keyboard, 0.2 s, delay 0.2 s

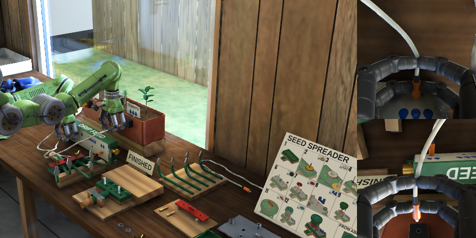R -249 844 1822, -1 100 0, -68 0 73, 0, tips 18 -7 130, 18 7 129, -18 10 128, -18 -11 128. L -473 955 1961, -1 100 -1, -69 0 72, 0, tips 19 6 132, 18 -6 131, -18 -10 129, -18 10 130. Base. Camera 1798, 1 40 92, 100 -2 0

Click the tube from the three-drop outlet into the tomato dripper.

L> a1 s1
